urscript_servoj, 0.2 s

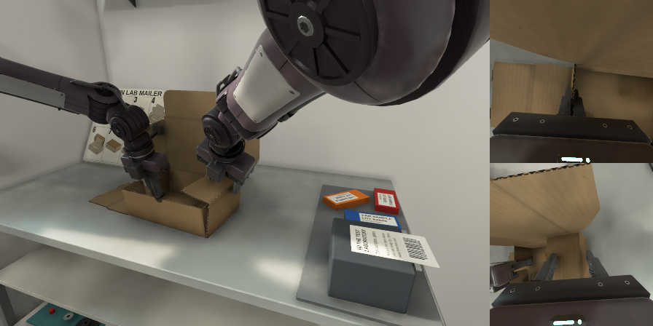R joints 12 40 -49 95 -19 -30 82, 489 -109 875, 52 36 -77, 7 -92 -38, 57. L joints 26 24 -58 74 -35 -54 92, 484 105 803, 28 2 -96, 6 -100 0, 2. Torso joints 896. Base. Camera -5 -414 1123, 84 43 -33, 46 -89 0
servoj([0.2022, 0.7037, -0.8491, 1.6603, -0.3355, -0.5219, 1.4350]) # right
rq_move(124) # right
servoj([0.4468, 0.4165, -1.0077, 1.2965, -0.6182, -0.9460, 1.6017]) # left
rq_move(249) # left
set_torso([0.896])
set_base([0.000, 0.000, 0.0000])

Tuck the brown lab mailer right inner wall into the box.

servoj([0.2022, 0.6961, -0.8530, 1.6601, -0.3304, -0.5288, 1.4311]) # right
servoj([0.4476, 0.4113, -1.0143, 1.2859, -0.6159, -0.9370, 1.5946]) # left
rq_move(255) # left
set_base([0.000, 0.000, 0.0003])
